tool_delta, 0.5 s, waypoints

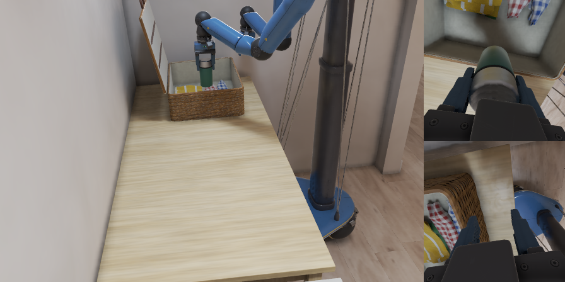R 145 741 2177, -7 100 -1, 99 7 10, 51. L -70 667 1790, -2 100 -1, 100 2 10, 61. Base. Camera 926, -3 52 86, 100 6 0

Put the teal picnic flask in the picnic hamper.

R500500500 L520506502498501500490 B500500500
